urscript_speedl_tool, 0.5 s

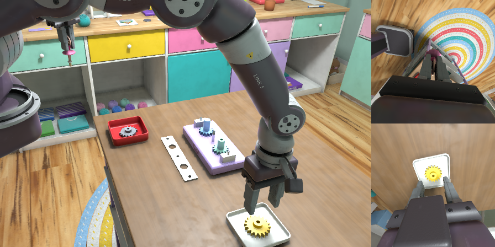R 177 512 487, -1 100 0, 93 1 37, 50. L -390 382 1065, 1 100 0, 61 0 79, 14. Base. Camera 594, 1 54 84, 100 -3 0

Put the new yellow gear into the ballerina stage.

speedl(in_tool([-0.005, 0.001, 0.066, 0.00, 0.00, 0.00]), a=5) # right
rq_move(172) # right
speedl(in_tool([0.000, 0.000, 0.000, 0.00, 0.00, 0.00]), a=5) # left
rq_move(232) # left
set_base([0.000, 0.000, 0.000])
